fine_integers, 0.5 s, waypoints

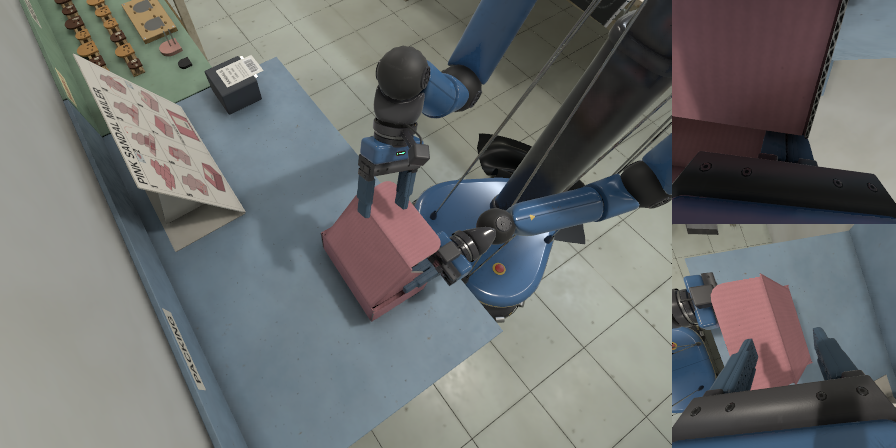R 585 -9 1051, 35 40 -85, 94 -16 31, 70. L 597 107 907, 100 -3 -9, 3 100 0, 6. Base. Camera 821 230 1657, -21 -38 -90, -84 54 -3
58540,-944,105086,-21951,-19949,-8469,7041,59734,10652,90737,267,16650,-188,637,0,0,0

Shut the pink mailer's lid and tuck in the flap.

58654,-807,99287,-21266,-19946,-5967,7332,59826,10583,91112,207,16730,-255,0,-9,-8,-1
